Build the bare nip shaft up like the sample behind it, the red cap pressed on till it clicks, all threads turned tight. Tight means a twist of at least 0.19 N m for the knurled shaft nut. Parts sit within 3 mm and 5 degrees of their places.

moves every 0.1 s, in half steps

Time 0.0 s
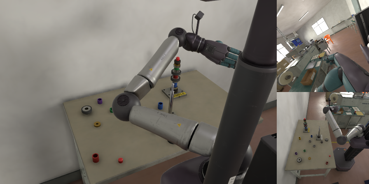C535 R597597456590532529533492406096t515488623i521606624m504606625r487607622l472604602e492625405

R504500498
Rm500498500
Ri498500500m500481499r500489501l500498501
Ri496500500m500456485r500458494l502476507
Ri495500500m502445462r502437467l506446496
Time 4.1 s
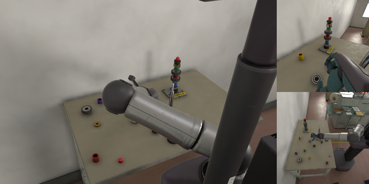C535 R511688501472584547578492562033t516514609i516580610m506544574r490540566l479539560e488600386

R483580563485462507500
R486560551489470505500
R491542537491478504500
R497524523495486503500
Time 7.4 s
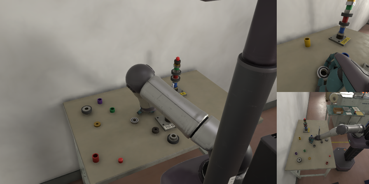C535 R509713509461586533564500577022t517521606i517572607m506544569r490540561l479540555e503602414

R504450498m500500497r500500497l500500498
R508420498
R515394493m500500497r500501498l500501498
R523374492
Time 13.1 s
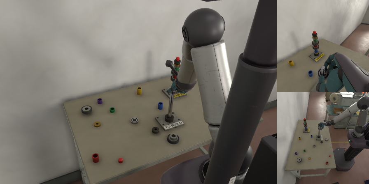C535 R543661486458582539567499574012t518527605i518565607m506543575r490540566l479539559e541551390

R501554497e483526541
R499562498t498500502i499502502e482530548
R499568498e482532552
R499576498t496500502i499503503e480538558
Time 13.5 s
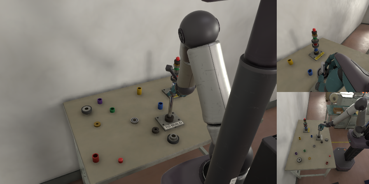C535 R543667485458581540567499574011t520528605i518565606m506543575r490540566l479539560e539554396

R500580500t495499502e479542560
R499582498i499503504e478548563
R500584500t494499503i498504504e478550563
R501584497e478554563
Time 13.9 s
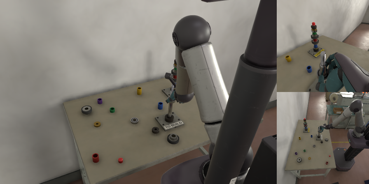C535 R543677486458582540567499574011t519528606i518565607m506543575r490541566l479539560e537560404

R501586497e478558563
R501586497t495498502i498505503e477560561
R502586499e477562561
R502586499e478564558
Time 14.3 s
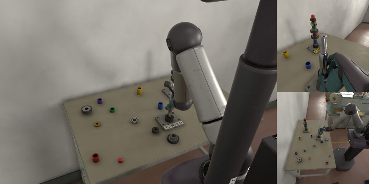C535 R543688486458581539567499574011t518528606i518565607m506543575r490541566l479539560e534567412

R502584499e479566556
R501580497t495497502i498506503e481564550
R501572497i498506504e482558543
R501562497e485552535
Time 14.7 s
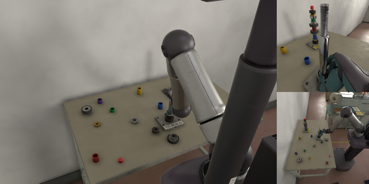C535 R543696486458582539567499574011t517528606i518565607m506543575r490541566l479539560e532575419

R501552497i498507504e489544529
R501542497e490536522
R503536497t495497503
R501530497
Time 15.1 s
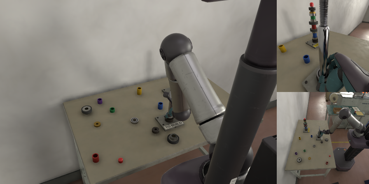C535 R543700486457581540567499574012t518528605i518566607m506543575r490541566l479539560e531578421

R501520497
R501504497t495497504
R501488497i497508504
R501478497t494491503i497512503
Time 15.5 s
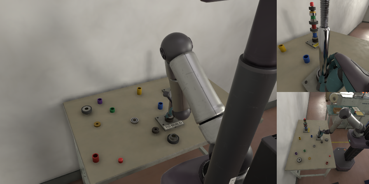C535 R543700486458582539567500574013t517528607i517568609m506543575r490541566l479539560e531577420

R501474497t495490502i497511501
R501476497t498494500i499504499
Rt504501498i501495497
Rt504504497i501493497
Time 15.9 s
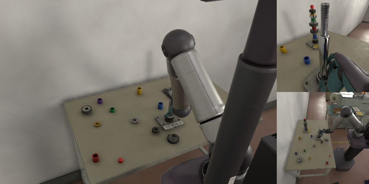C535 R543697485458582539567500574026t512519609i516577610m506543575r490541566l479539560e532574418

Rt504504498
hold
Ri500499500
hold
Rt500498504i499503506
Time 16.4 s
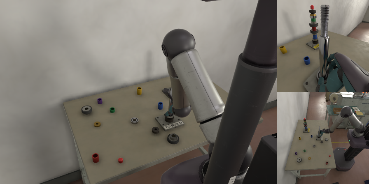C535 R543696485458582539567500574018t517524606i517571607m506543575r490541566l479539560e532573417

Rt501489513i498514515
Rt502476517i498527516
Rt498469511i500529508
Rt498476503
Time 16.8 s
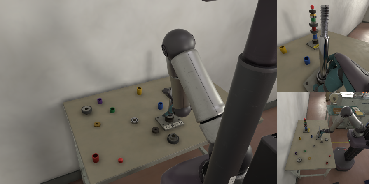C535 R543696485458582539567500574056t518500624i514599625m506543575r490541566l479539560e532573417

Rt497488499
hold
hold
R511494491
R524486480
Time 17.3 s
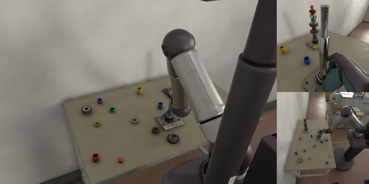C535 R543696485458582539567500574071t515488623i515605624m506543575r490541566l479539560e532573417

R540474466
R551466459t500510501i500495501
R556466468500502500500t500516501i500489501
R556468488497504499500t500514501i500486501
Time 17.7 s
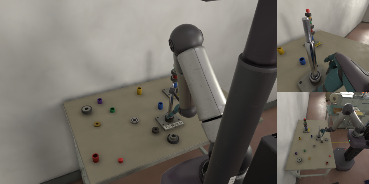C535 R550692480458582539567500574059t515498624i515599625m506543575r490541566l479539560e538568415

R564462519497508497500t500512500i500487500
R573454544494514496500t500513500i500487500
R568440572494518496500t500512500i500487500
R549432592493522494500t501514499i501486500m500500498r500500499l500500499
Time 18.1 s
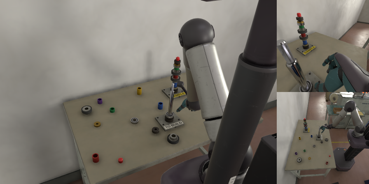C535 R560685485462584539572501570034t515514625i515581625m506543575r490541566l479539560e544564413

R516430607491522495500t500502500i500496500m500500499r499500500
R486432614491520495500t501510499i501488499r500500499
R456438615493520494500t500497500i499502500m500500501r500500501
R436448611493518494500
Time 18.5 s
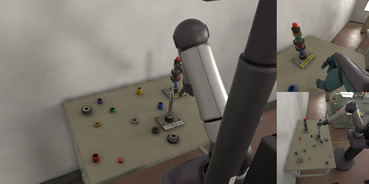C535 R562676500468586539579502562020t515522624i516571625m506543574r490540566l479539559e537564410

R417468602493520494500l500500501e367586502
R408492586493522494500e370606505
R406530559492526493500e372624504
R410566528492526493500r500500499e381634500
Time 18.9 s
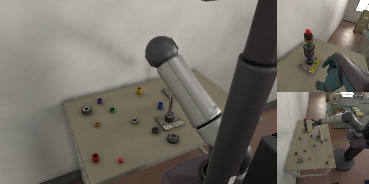C535 R550672517475589538585502552028t515517624i515577625m506543574r490540567l478539560e516579411

R422592498492524493500e398628494
R435602479493522494500
R453596469494518496500
R467582467497514497500
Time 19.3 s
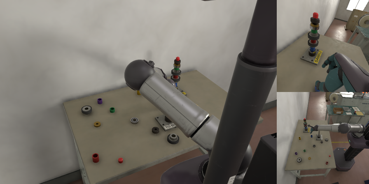C535 R537688517484591537592500539028t515517624i515577625m506543574r490540566l478539560e502598409

R480560472
R488540479499506498500
R497522488
R499510494
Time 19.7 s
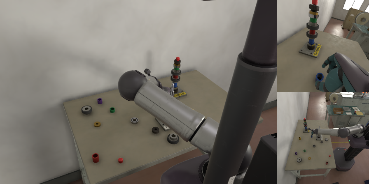C535 R534696513486592537593500536028t515517624i515577625m506543574r490540566l478539560e497605407

hold
hold
hold
R502508499t500503500i500498500l501500499
R502518499t500507499i501493499m500500498r500500498l501500498
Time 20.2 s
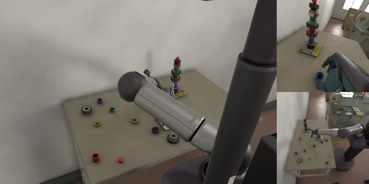C535 R534697513487592537594500535026t515518624i515576625m506543574r490540566l479539559e497606407

R503530501t500502500i500498500m500500499r499500500l501500500
R503536501t500505500i500495500m500500499r500500499l500500499
R503532501t500499501i500501501m500500501r500500501l500500501
R504526498t500504500i500496500
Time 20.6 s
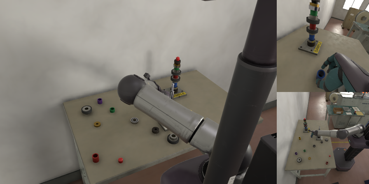C535 R534702513487592537594500535021t515522624i515572626m506543573r490540565l479539559e497609408

R504516498t500509500i500495500
Rt500504500
Rt500503500i500495500
Ri500498500
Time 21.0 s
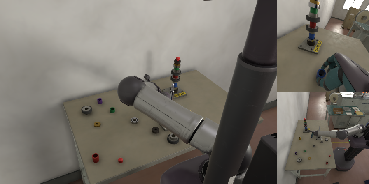C535 R534704513487592537594500535014t515526624i515567626m506543574r490540566l479539560e497611409

R502500499t500506499i500495499m500500499r500500499l500500499
Rt501509498i501493498m500500497r500500497l500500497
Rl501500497
Rt500509498i501491498m500500497r500500497
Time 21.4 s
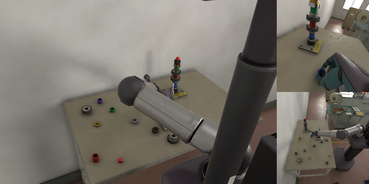C535 R534704513487592537594500535012t515528624i516567625m506543571r490540563l479539557e497611409

R502490499m500500497r500500497l501501498
R502474499m500500497l500500498
R499450498500498500500t501509498m500500497r500500497l500500498
R496428495500494500500i501492498m500500497l500500498
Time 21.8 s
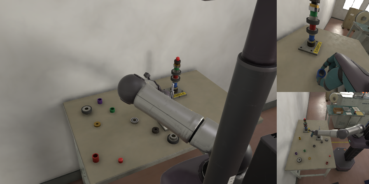C535 R534701513487592537594500535012t515528624i515566625m506544568r490540560l479540555e497609408

R488406488500488500500m500500497r500501497l500501498
R477388480500478500500
R471372471500472500500m500501497r500501498l500501498
R471362465500466500500
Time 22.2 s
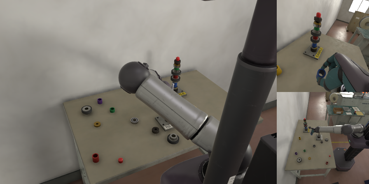C535 R531685510483592535590499544012t515528624i515567625m507544564r490541557l479541552e499594403

R475358461498462501500
R483356457498460501500m500501499r499501499l500501499
R495358452500458500500
R514362445500458500500
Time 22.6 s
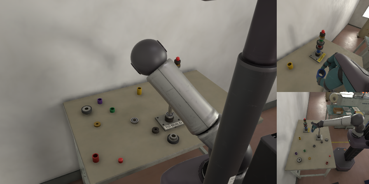C535 R527662504476592530578500562013t515528624i515567625m506545562r490542556l478542551e509572393

R541376437500460500500
R568396432501462502500
R582422429501466502500
R581448432501470502500
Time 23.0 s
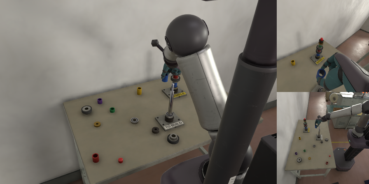C535 R536644492469592524562500579013t515528624i515567625m506545562r490542556l478542551e530552382

R567468441500476500500
R547484454500482500500
R530494469500488500500
hold
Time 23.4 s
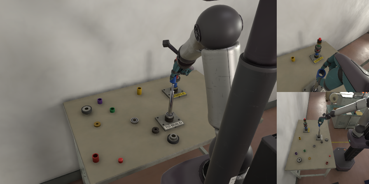C535 R543641485467592521554500584013t515528624i515567625m506545562r490542556l478542551e545545376

hold
hold
hold
R504514498
R504532498
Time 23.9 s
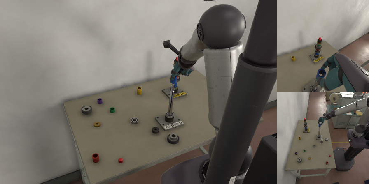C535 R544641485467592521553500585013t515528624i515567625m506545562r490542556l478542551e547545376

R504556498
R502574499
R502590499
R502600499
